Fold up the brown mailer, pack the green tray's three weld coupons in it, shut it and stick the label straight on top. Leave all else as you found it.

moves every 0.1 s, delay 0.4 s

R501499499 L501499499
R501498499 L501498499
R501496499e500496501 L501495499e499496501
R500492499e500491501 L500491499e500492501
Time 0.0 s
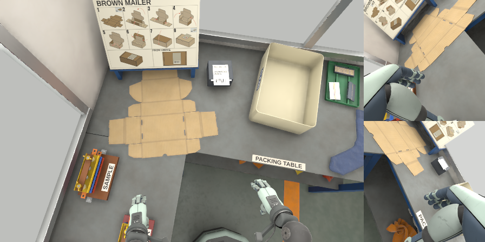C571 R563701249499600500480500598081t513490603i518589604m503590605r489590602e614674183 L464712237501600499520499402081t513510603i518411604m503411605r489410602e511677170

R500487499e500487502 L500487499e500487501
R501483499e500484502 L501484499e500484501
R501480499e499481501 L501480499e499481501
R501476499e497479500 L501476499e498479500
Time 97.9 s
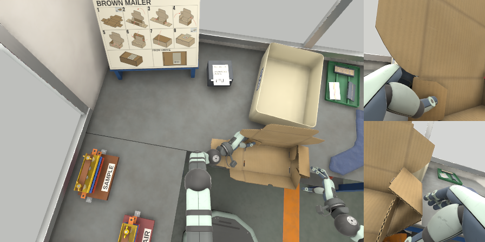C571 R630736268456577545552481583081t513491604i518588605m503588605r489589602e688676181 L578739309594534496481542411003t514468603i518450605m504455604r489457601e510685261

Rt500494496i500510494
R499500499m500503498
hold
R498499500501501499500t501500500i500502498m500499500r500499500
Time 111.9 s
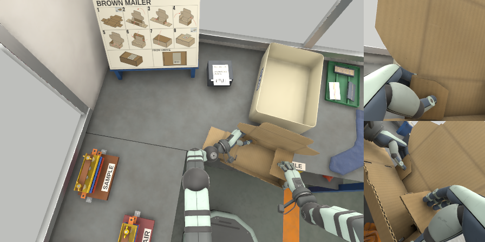C571 R599730273495596527496473596081t505485600i517582606m504585605r490584602e610622227 L575740312593536492479534408002t514466602i517450606m503453605r490454602e508683261

R497502505501502501500t514536495i499486498r500497500 Lm501505497
Rt514536495i499486498m499492500r500497500
Rt514536494i499485498m499491500r500497500
Rt515537493i499485497m499491499r500497500
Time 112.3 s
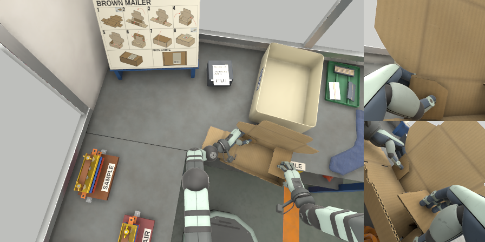C571 R599731273497595532497468595057t499505604i518571607m504578605r490579602e610624228 L574740313593536493480534408002t514466601i517450606m503453605r489454602e508683261

R498502505m500490499r500497500
Ri499485497m500489499r500497500
Rt515533495i500488498r500495500
Rt514526498i500492499m500493500r500495500
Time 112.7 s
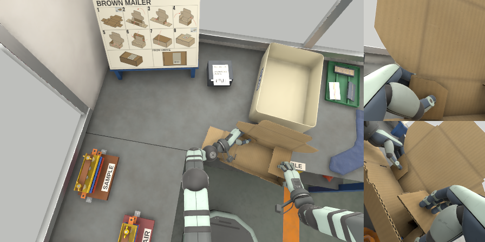C571 R598731274497594533498467594055t498506603i518568607m504577605r490576602e610625229 L574740313593535493480534408002t514466601i517449606m504452605r489454602e508683261

R499503503497496501500t514522500i500496500m499495500r500497500
R501503501496489501500t513510502i500505500m499500500r500503500
R503503499495485502500t511502502i500508500m500501500r500503500
R505502499495483502500t510496501i500513500m500505501r500507500
R505501499496483501500t510500501i500507500m500501502r500502500
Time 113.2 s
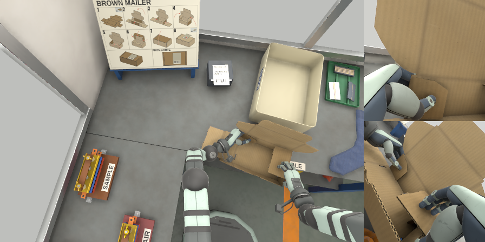C571 R599731274497594533497467594054t499504603i518566605m504574605r490573602e612624229 L573740313593535493480534408002t514466601i517449606m504452605r489454602e508683261

R505501498497485501500t508498500i500506499m500504501r500504500
R504501499498488501500t506498500m500503500r500504500
R504501500499491501500t504497500i500503500m501503500
R504501502501491501500t500502500i500498500m500498500r500498500
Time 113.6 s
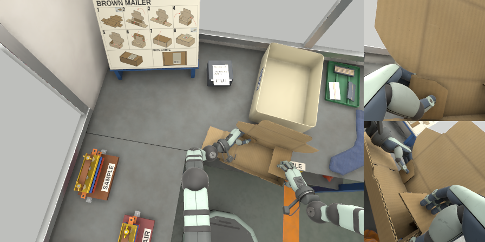C571 R600730274490596528476471593065t509500604i518576606m503578605r490578602e631626227 L574740312593535493480534408002t514466601i517450606m504453605r489454602e508683261

R504500504502489502500t498506500i500496500m500498500
R505499503504490505500t497516500i500490500m500495500r500493500
R504498502506496509500t499528499i500486500m500492500
R503497500507501513500t500530498i499487500
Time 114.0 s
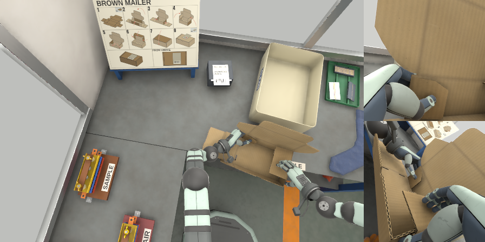C571 R601730274485596524461472588071t516498604i518580605m503582605r490581602e640628226 L574740312593535493480534408002t514466601i517450606m504453605r490454602e508683261

R503497500507503516500t501519499i500496500m500497500
R503496501507503517500t502515499
R503497500507504517500t502505500i500505500m500501500r500501500
R505499497506506518500t500491500i500507500m500499500r499500500
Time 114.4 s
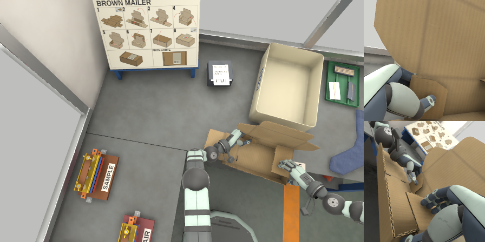C571 R603730274471591530457460581052t511506605i518566605m503574605r490574602e651636225 L574740312593535494481535408002t514465601i517449606m504452605r490455602e508683261

R506499497505507518500t500487500i500507500m500499500r499500500
R505500497503506513500i500504500r500499500
R502500498501503506500t500495500r501500500 Lt497490496i501512496
hold
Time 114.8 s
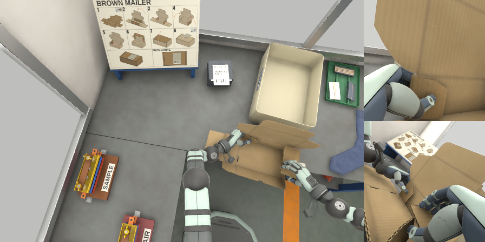C571 R604729275454580539472446579042t513517604i518568605m503574605r490574602e663651222 L575740312593535494481535408002t514465601i517449606m504452605r490455602e508683261

hold
R500500499 Li499510497r500501500
R500500499
R503499497500501501500t500497500i500503500m500503500r500503500 L500503497
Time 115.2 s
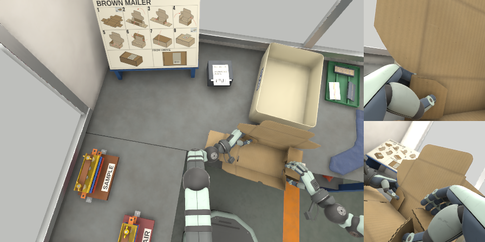C571 R606728274445570545486439578055t512506604i518573605m503573605r490574602e667658221 L575740312593535494481535408002t514465601i518449606m504452605r490455602e508683261

R508498494499502503500 L500504497
R512498491498504505500 L500505497
R511498490498505506500t500495500i500504500m500504500r500504500
R509500490497507506500t500497500i500502500m500502500r500502500
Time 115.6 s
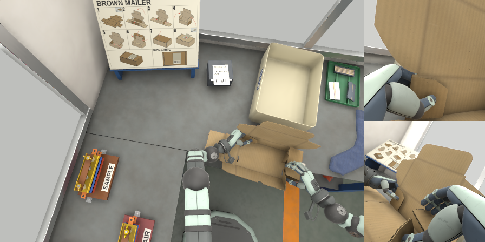C571 R606728274445570545486439578056t512505604i518574605m503573605r490574602e668658220 L575740312593535494481534408002t514466601i519449606m504453605r489455602e508683261

R507502491496510506500t500495500i500505500m500505500r500505500e511515487 Li499511496r500502499
R506503491496511507500t500499500i500502500m500502500r500502500e513518485
R505503491497512507500t500496500i500504500m500505500r500505500e512520487
R503502492497512507500t500498500i500502500m500502500r500502500e510523486
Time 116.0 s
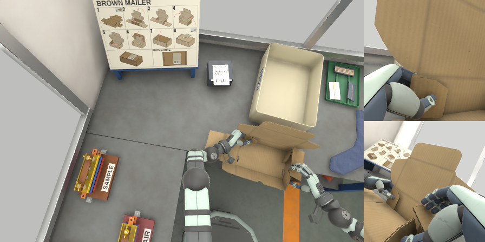C571 R611728271443568546496441581065t512501604i518578605m503578605r490578602e672660216 L575740312593535494481535408002t514465601i519449606m504452605r489455602e508684261

R502503492496511508500t500495500i500505500m500505500r500505500e509523487
R502504493497510507500t500498500i500502500m500502500r500502500e507524487
R501505494498509506500t501496499i500504499m500505500r500504500e504526489
R499507495498509507500t501498500i500501500m500503500e501527493
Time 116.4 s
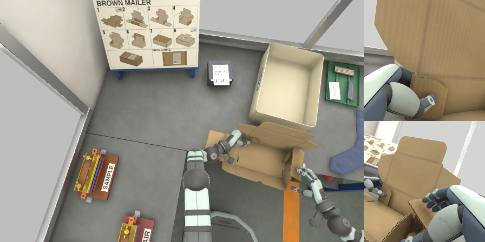C571 R613729267444564552516446583073t512497604i518582605m503582605r490583602e677669210 L575740312593535494481535408002t515465601i519449606m504452605r489455602e508684261

R498508496499508507500t500495499i500506498m500505500r500505499e497528497
R497508498499508506500t500498500i500503499m500502500r500502500e495528498
R495506500500509505500t500496498i500505498m500504499r500504499e492531500
R493505501500510503500t500499500i500501500m500501500r500501500e490538495
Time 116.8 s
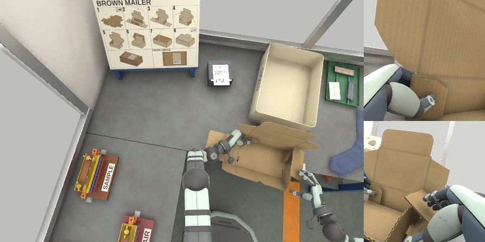C571 R614731265446560559536453581081t513492604i518585606m503587605r490587602e679680205 L575740312593535494481535408002t515465601i519449606m504452605r489455602e508684261

R492504503500511502500t500496498i500504498m500504498r500503498e490546485
R492504504500511501500t500494497i500506497m500507496r500505497e486552476
R494504504500509501500t499491495i500510494m500510493r499508495e484545476
R497502502500505501500t501489494i500513493m501513490r499510492e489525485
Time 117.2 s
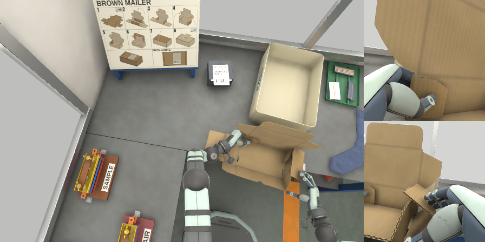C571 R613734265450557566550457575081t513488603i518591604m503591605r490593601e677694203 L575740312593535494481535408002t515465601i519449606m504452605r489455602e508684261

Rt499492494i500512492m500509493r499509492
R499499500500500500500t498496497i500509493m500503498r500505496
Rt500499498i500507494r500501500
Ri500505496r500498502
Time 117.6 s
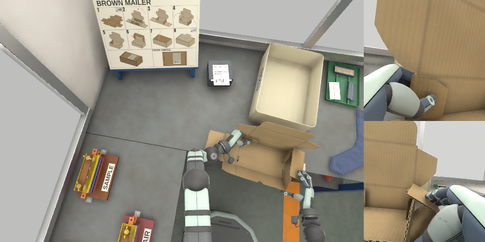C571 R611736267459556572561458568081t512479598i518597601m503602598r489601595e671711194 L575740312594535494481535408002t515465601i519449606m504452605r489455602e508684261

Rm500499501
hold
R501500499
hold
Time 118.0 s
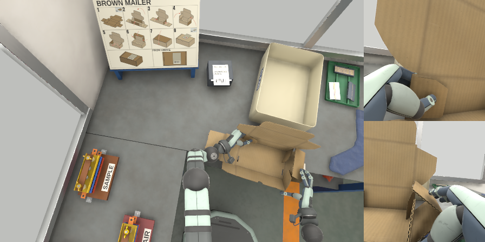C571 R611735267459556572561458568081t513475594i517604597m503605595r489605592e671711194 L575740312594535494481535408002t515465601i519449606m504452605r489455602e508684261

hold
hold
R501499500501507503500t500499500i500497501m500498502r500498502e488523485 L501504499497500502500t495490496m500506498
R504499501501513506500t500502502i500495501m500496503r500496503e475542471 L501504500495500502500
R507502500498513508500i500496501m500496503r500496503e477534475 L500504498496500502500
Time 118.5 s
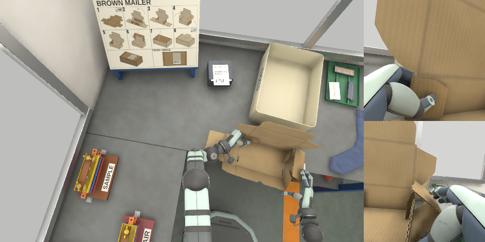C571 R611736267459556572561458568081t513475594i517604597m503604596r489604593e671711194 L575740312594535494481535408002t515465601i519449606m504452605r489455602e508684261

R506501501496509509500t500504503i501497501m500496503r500496503e486518488
R503500502496505508500m500497502r500497502e493508495
R501499501497501505500t500504502i500497501m500496502r500497502
R499497501498499503500t500504502i500495502m500495502r500495503e501499498 L500504498499501501500
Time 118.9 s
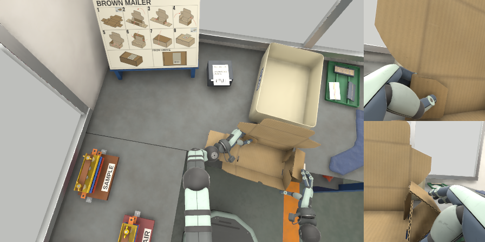C571 R613736267465554577572464559081t513476596i517598599m503601599r489601596e664723185 L575740312593536492481530407002t514465602i519449606m503453605r489455601e508682261

R498495501499499501500t501505503i500495503m500495503r500495503 L500504498499502501500
R497494502501498499500t501506504i500497502m500500501r500495503e498502497 L500504498500503501500
R496493503502498497500t501498499i500496503m500501500r500495502e496504497 L500505498500503501500
R495493503502499496500i500495503r500494502e493506499 L500504498500503501500
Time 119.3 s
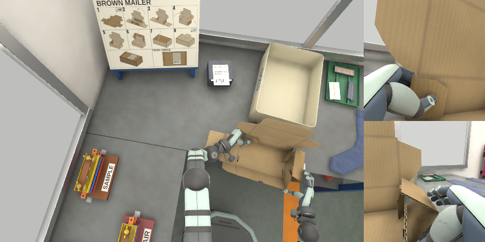C571 R614736268463555575577473558081t512480598i518596600m503597601r489598598e663724184 L575740312593536492481530407002t514465602i519449606m503453605r489455602e508682261

R495493504503499495500i500494502m500501499r500495501e492506501 L500504497500503501500
R495494505503498493500i500495502r500496500e493506501 L500504497499503500500
R494495505502498493500i500496501r500495500e493506501 L500504497499503500500
R493496505503498493500i500498500r500495500e492506501 L501504497500504501500i498512495m500506496r501500500
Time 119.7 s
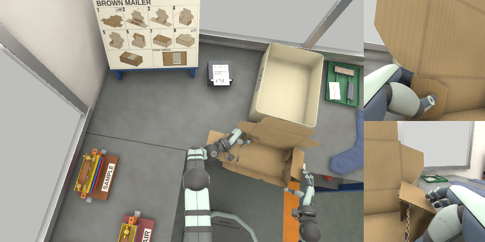C571 R612733269463555575575470559081t512481599i518591604m503596602r489590602e661726182 L575740313592536488476530408002t515465602i519449606m503453605r489456601e508683261

R493497504504498493500i500497500r500493500e491506500 L501504497500504501500
R493497504504499493500i500494500r500500501e491507499
R493497505504499494500t501500500i500497500r500502500e491506500
R495499503503499496500i500497499
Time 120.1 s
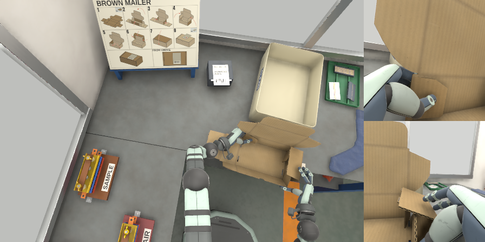C571 R611731271466555576570461559081t511480598i518584606m503597602r489585602e658729182 L575740313592536485473530408002t515465602i519449606m503453605r489456601e508685261

Rt501500500i500498500
Rt501499500i500497500
Rt501504501m500498500r500498500
Rt500505502i500498500m500497501 Lt494490495i500513496m501506498
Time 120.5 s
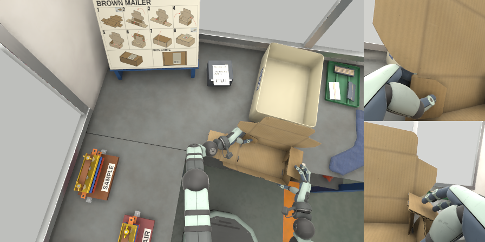C571 R608730273470554579565451558081t512479597i518579606m503597602r489584602e655731182 L575740313592536483471530409002t514465602i517449606m503453604r490456601e508686261

R502501500499498501500t500504501i500504499m500500499r500503499
R505502500498496503500t500499499i500517495m500505497r500513496
R507503499497495504500t500496498i500525491m500508495r500518493
R507503497497495504500t500496498i500521491m500507496r500515493
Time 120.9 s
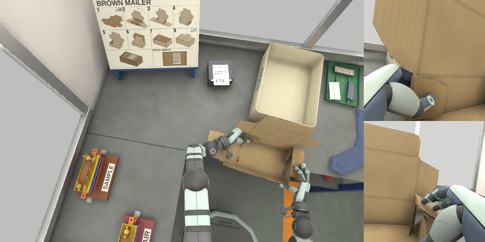C571 R608730273470554579564450558081t513478597i518576606m503596602r489584602e655731182 L575740312592536483471530409002t514465602i517449606m503453604r490456601e508686261

R506504492498497502500t500497498r500509495
R504505488500500500500t499498499
R503506487t499499499
R502505487501502499500i500499501m500499501r500499501
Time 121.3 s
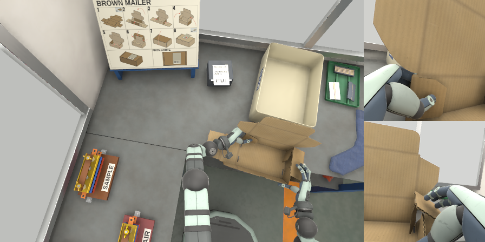C571 R609731273463555575563455564081t513477596i518596599m503601598r489598597e663725181 L575740313592536483471530409002t514465601i518449606m503453605r490456601e508686261

R502503489501503499500t500504502i500496503m500495503r501495503
R500501492500503500500t500508505m500495503r501495503
R498500493500504501500t500510506i500495503m500495503r500495503e488511493
R498499493500504501500i500495503m500496503r500496503e485513490
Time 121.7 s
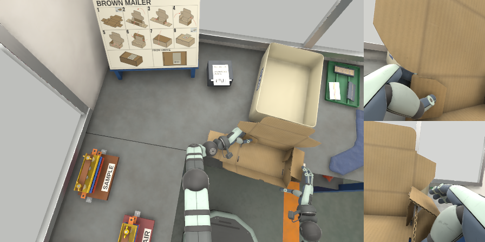C571 R611734269462555575563456564081t512474594i518603595m503603597r489604593e665724177 L575740313592536483471530409002t514465601i518449606m503453605r490456601e508686261

R499500494500504501500t500499500i500496503m500496503r500496503e486512491
R500500495501504501500t500499499i500497502e487510493 L500504497
Rt501500500e491506496
R500500499500501500500t500502501
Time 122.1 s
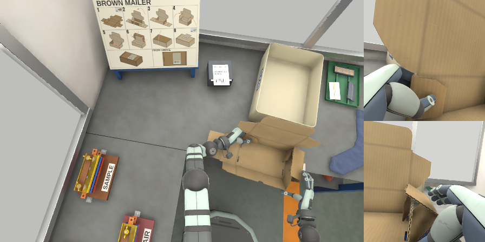C571 R611734265466554577566456561081t512483599i518598599m503598600r490598597e660728173 L575740313592536483471530409002t514465601i518449606m503453605r490456601e508686261

Rt500503501i500496501m500498500
Rt500499500i500499500m500499500
Rt500501500
R502499500500504502500t500506502i500498501m500499501e491506498
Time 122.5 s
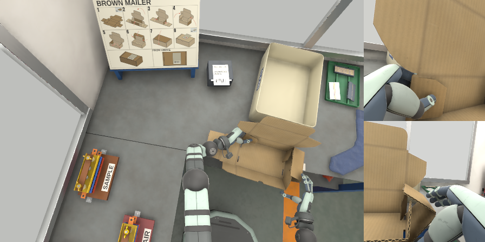C571 R611734264469554578569456557081t513483600i517594601m503594603r490595599e656731171 L575740313592536483471530409002t514465601i518449606m503453605r490456601e508686261

R504500502499508505500t500512503i500495502m500497501
R505500503498509506500t500511503i500494502m500496501
R505500503498508506500t500495499i500503499m500502500
R505501505497504509500t500491497m500503499
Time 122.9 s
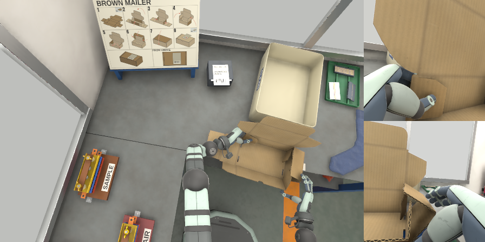C571 R612734264470554579571457556081t513486601i517592602m503593603r490595600e655732171 L575740313592536483471530409002t514465601i518449606m503453605r490456601e508686261

R503502508495499513500t500490497m500503499e510495506
R502500510495494510500
R499497510498491503500t501498500i500501500
R497495511501491499500
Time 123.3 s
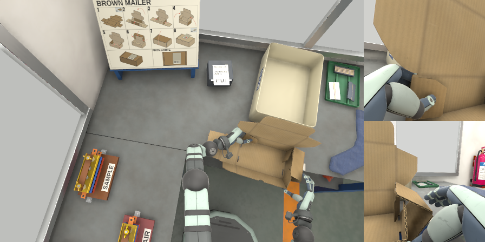C571 R614735266471554579581470550081t512486601i517592602m503593603r490595600e649736172 L575740312592536483471530409002t514465601i518449606m503453605r490456601e508686261

R495494511502493497500t502502501
R494494511502494496500
R494494511501494496500t502503501
R494495511501494496500t502503501
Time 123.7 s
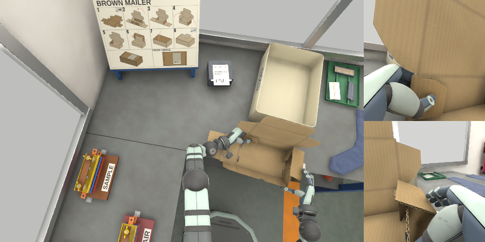C571 R614734270460554574577476559081t512481600i517594602m503594603r490595600e659729176 L575740312592536483471530409002t514465601i518449606m503453605r490456601e508686261

R494496511502493497500t502503501
R494496512502493498500t502503501
R494496512501493498500t502504502
R495498508500495498500
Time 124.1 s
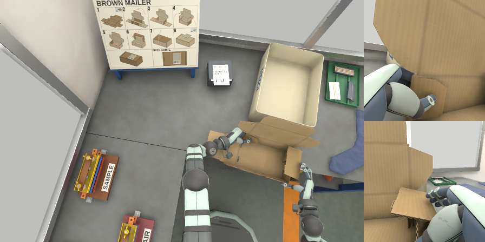C571 R611732275457555572570470565081t512483600i517594602m503594603r490595600e663725180 L575740313592536483471530409002t514465601i518449606m503453605r490456601e508686261

hold
Rr500499501
Rt502505502
Rt502506501r500498501
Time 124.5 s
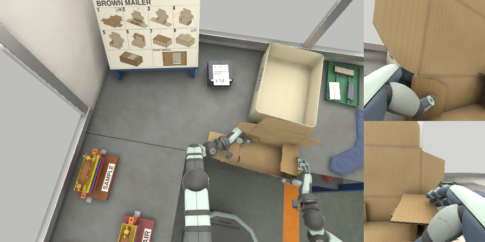C571 R609730280452555568562467571081t512483600i517594602m504594603r490595599e668720183 L575740313592536483471530409002t514465601i518449606m503453605r490456601e508686261

R498499503501499500500
R496499507501497499500t502505501
R495499509499495498500
R495499510497495496500t502502501
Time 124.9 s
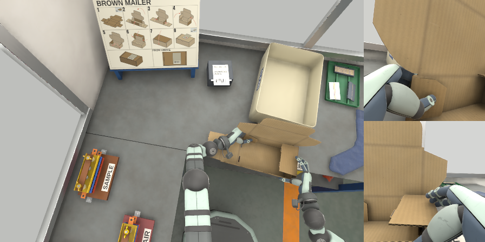C571 R609730280452556568561467571081t513484600i517594602m504594603r490595600e668720183 L575740313592536483471530409002t514465601i518449606m503453605r490456601e508686261

R496499507493498494500e501495511
R497499504491500491500t502501501
R497500502490501490500
R497500502490502490500t503501501
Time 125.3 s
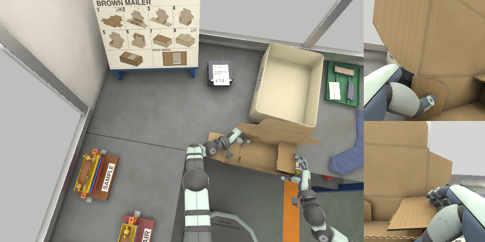C571 R607730283450558564556466576081t513487601i517594602m504594603r489595600e670717186 L575740313592536483471530409002t514465601i518449606m503453605r490456601e508686261

R497500502489501488500r500499500
R496500502489501487500t502502501e483513513
R497500502489501486500e465532510
R498500501489501486500
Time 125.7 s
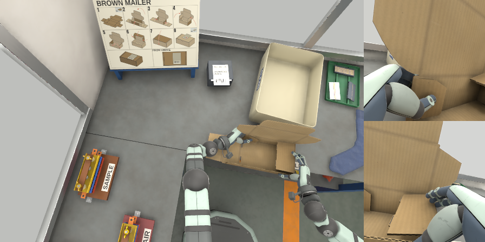C571 R607731284460573555552469580081t513485601i517594602m504594603r489595600e670715191 L575740313592536483471530409002t514465601i518449606m503453605r490456601e508686261

R500501501490502487500t502503501
R500501500491502488500e469517509
R499501500492501488500e484504512
R498501501492500489500t500503501m499499501e489498516
